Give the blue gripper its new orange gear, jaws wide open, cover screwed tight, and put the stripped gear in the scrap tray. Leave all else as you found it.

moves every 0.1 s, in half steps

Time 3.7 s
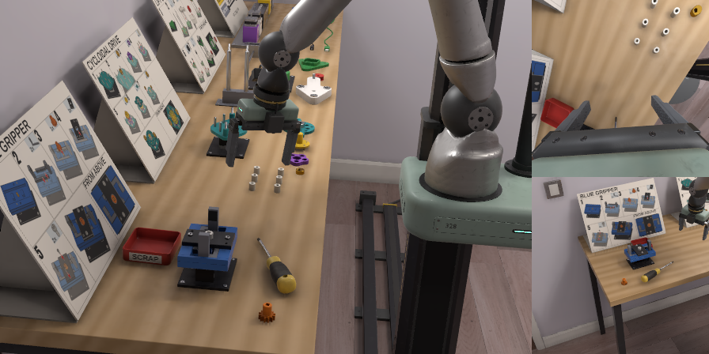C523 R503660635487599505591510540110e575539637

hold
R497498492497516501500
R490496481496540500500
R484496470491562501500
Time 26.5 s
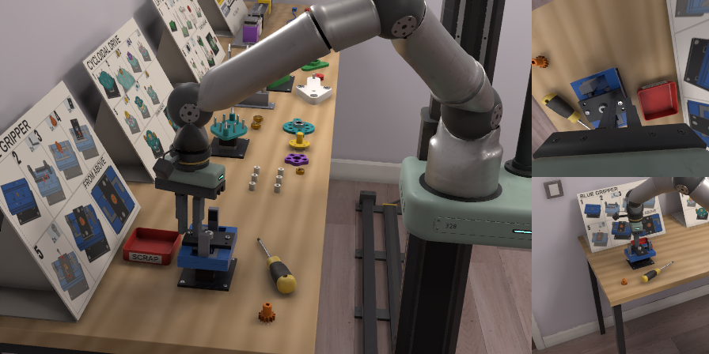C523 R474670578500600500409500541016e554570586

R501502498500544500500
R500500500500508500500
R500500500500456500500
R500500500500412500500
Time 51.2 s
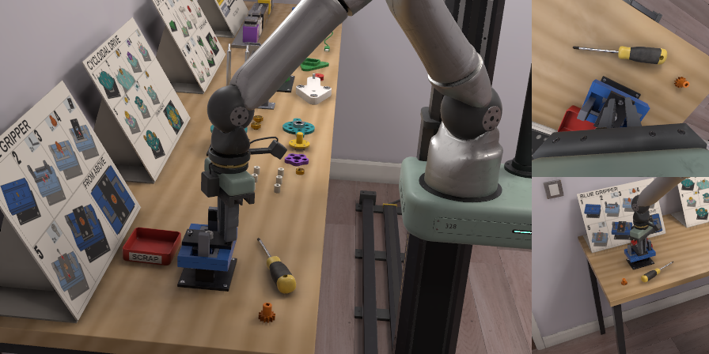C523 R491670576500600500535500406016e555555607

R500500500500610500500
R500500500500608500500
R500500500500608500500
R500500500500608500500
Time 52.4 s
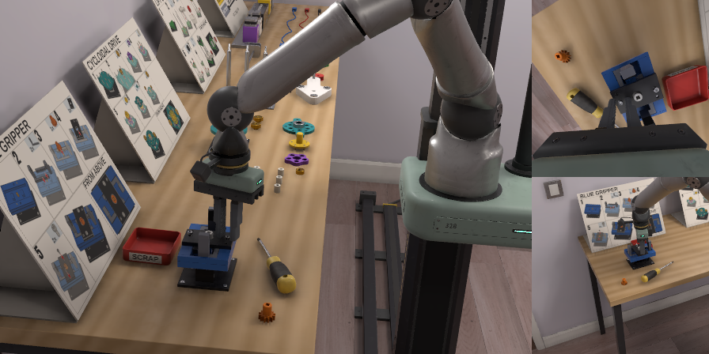C523 R491670576500600500412500547014e565561587

R500500500500542500500
R500500500500508500500
R500500500500456500500
R500500500500412500500
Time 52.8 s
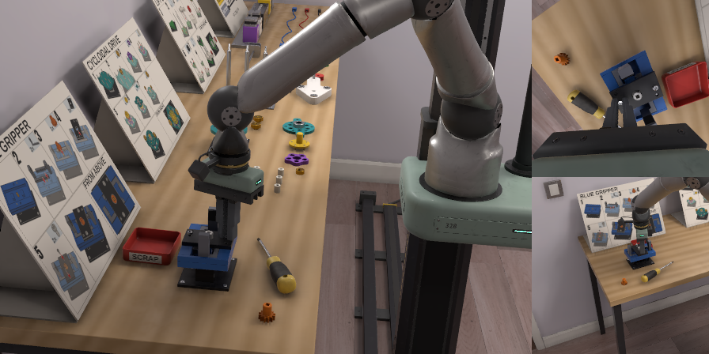C523 R491670576500600500407500537007e565561587

R500500500500394500500
R500500500500390500500
R500500500500390500500
R500500500500390500500
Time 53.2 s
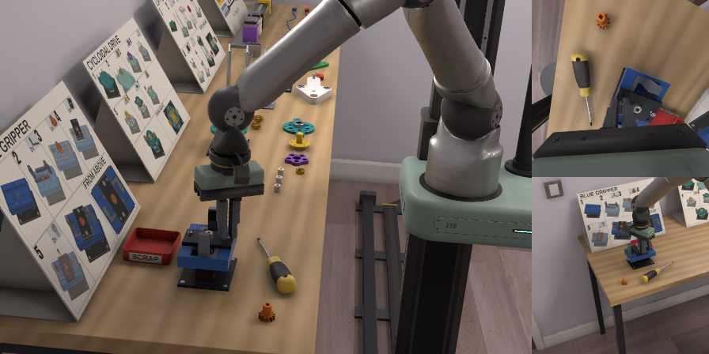C523 R491670576500600500410500455007e562558594

R500500500500392500500
R500500500501392498500
R500500500501390498500
R500500500498390499500
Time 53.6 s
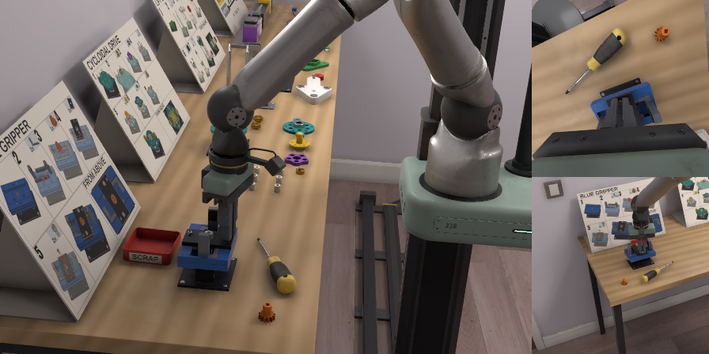C523 R491670576500600500473500404007e558556600

R500500500498392499500
R500500500500392500500
R500500500500390500500
R500500500500390500500
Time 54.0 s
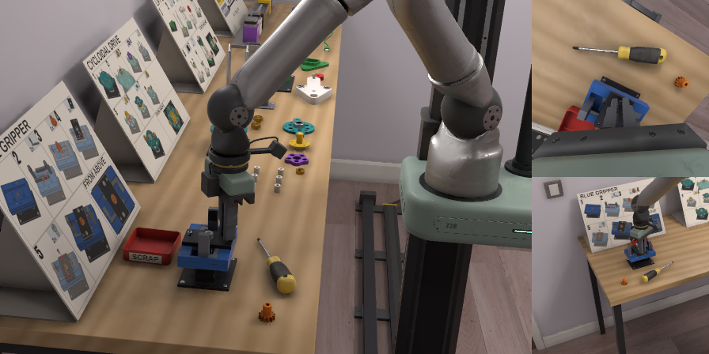C523 R491670576500600500553500415007e555555607

R500500500500392500500e480500535
R500500500500392500500
R500500500500390500500
R500500500500390500500
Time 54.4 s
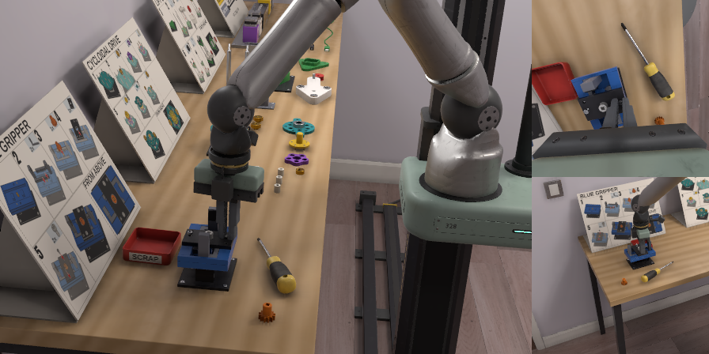C523 R491670576500600500599500483007e551555614

R500500500500392500500
R500500500500392500500
R500500500500390500500
R500500500500390500500
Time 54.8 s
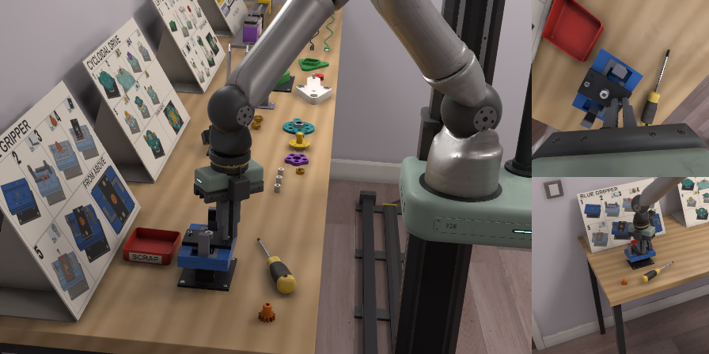C523 R491670576500600500579500562007e547556620

R500500500500392500500
R500500500500392500500
R500500500498390499500
R500500500498398499500
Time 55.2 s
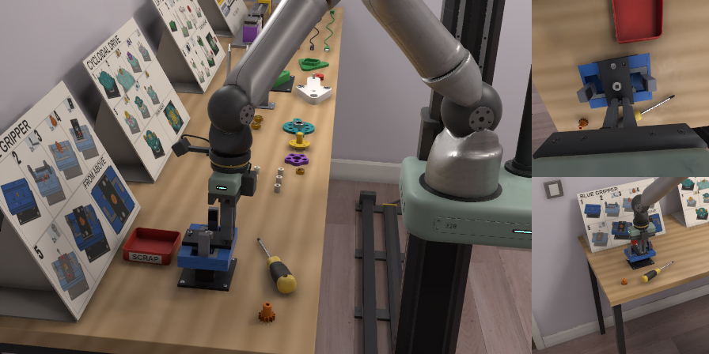C523 R491670576500600500517500598007e543558627

R500500500500438500500
R500500500500478500500
hold
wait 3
R500502500
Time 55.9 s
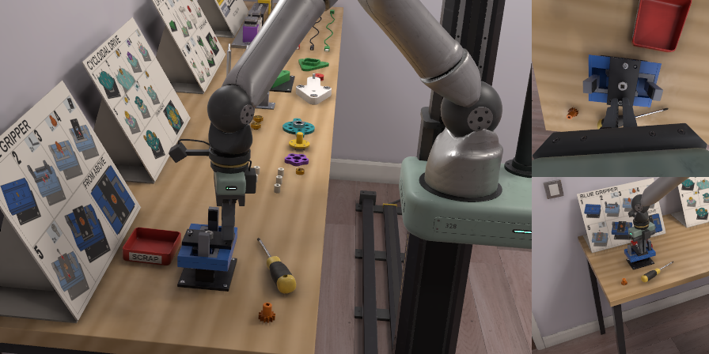C523 R491670576500600500489500599007e542559629

hold
hold
R500502500500516500510
R500502500500536500509
R500502500500568500500
